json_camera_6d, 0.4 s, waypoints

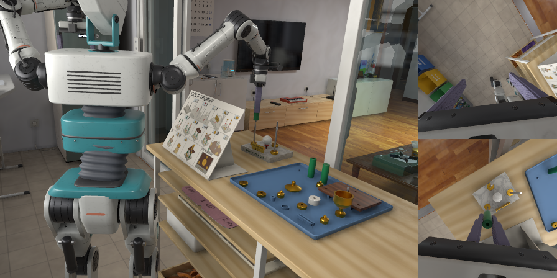R 223 -138 1606, -5 95 32, -8 31 -95, 25. L -604 -366 1598, -5 95 32, 100 3 5, 128. Base. Camera 567, 5 -95 -32
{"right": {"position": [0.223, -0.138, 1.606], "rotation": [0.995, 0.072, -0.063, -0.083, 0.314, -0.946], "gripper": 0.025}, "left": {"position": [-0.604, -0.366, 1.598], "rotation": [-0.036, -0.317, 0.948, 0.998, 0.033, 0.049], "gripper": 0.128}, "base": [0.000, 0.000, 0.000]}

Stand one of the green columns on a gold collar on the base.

{"right": {"position": [0.220, -0.086, 1.623], "rotation": [0.995, 0.071, -0.064, -0.083, 0.315, -0.945], "gripper": 0.019}, "left": {"position": [-0.604, -0.366, 1.598], "rotation": [-0.036, -0.317, 0.948, 0.998, 0.033, 0.049], "gripper": 0.128}, "base": [0.000, 0.000, 0.000]}
